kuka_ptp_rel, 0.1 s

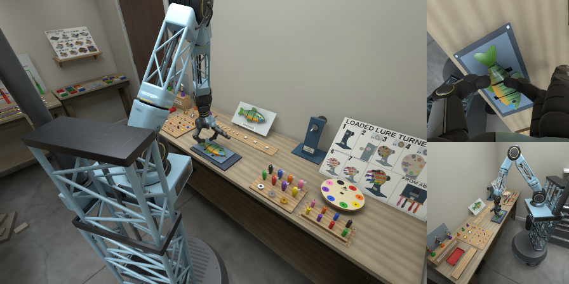R joints 23 33 21 131 -41 21 90, 540 -50 64, 2 -4 -100, 55 -83 4, 23, tips 0 -26 158, 30 119 162, 0 21 160, -30 124 158. Torso joints 585. Base. Camera -378 -411 773, 76 27 -59, 30 -95 -4

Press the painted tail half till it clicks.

PTP_REL {A1 1.73, A2 0.57, A3 1.47, A4 -0.20, A5 -0.83, A6 0.30, A7 -4.18}
GRIP(15.0)
SET_thumb({thumb_x 0.0, thumb_y 0.9, thumb_z 0.1})
SET_middle({middle_x 0.0, middle_y -1.5, middle_z 0.0})
